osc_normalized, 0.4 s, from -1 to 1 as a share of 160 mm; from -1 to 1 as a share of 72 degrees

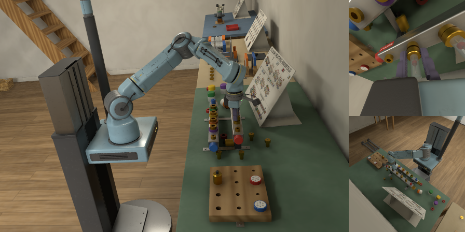R 585 -109 958, 0 0 -100, 28 96 0, 26. Base. Camera 538 -1337 1591, -15 89 -44, 99 11 -11

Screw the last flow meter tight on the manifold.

[-0.004, -0.001, 0.000, -0.001, 0.000, -0.002, -0.01, 0.000, 0.000, 0.000]
